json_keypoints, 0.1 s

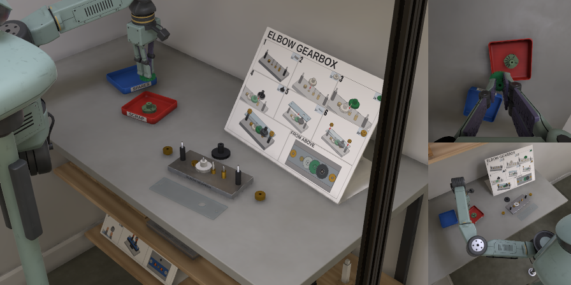R 774 129 113, 1 1 -100, -100 3 -1, 13. Base. Camera -470 -1032 981, 67 50 -55, 59 -81 -2
{"arm": {"points": [773.6, 128.1, 233.0, 790.9, 128.7, 113.1, 758.1, 129.6, 112.9]}, "base": [0.0, 0.0, 0.000]}

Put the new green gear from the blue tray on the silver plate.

{"arm": {"points": [749.2, 79.3, 232.4, 763.0, 78.9, 112.4, 736.0, 79.7, 112.4]}, "base": [-0.2, -0.1, 0.000]}
